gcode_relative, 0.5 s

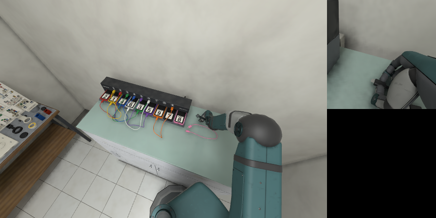R 454 502 -5, -14 35 -93, 92 39 1, 2, tips 18 34 105, 19 59 107, 6 44 65. Base. Head 60 55. Camera -24 235 784, 29 50 -82, 87 -50 0

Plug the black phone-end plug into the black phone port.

G91 G1 X0.4 Y3.7 Z1.4 A18.4 B7.2 C-13.4 S3.3
M100 (thumb) -0.2 -0.6 0.9
M100 (index) -0.6 1.0 0.1
M100 (middle) 0.0 0.3 5.0
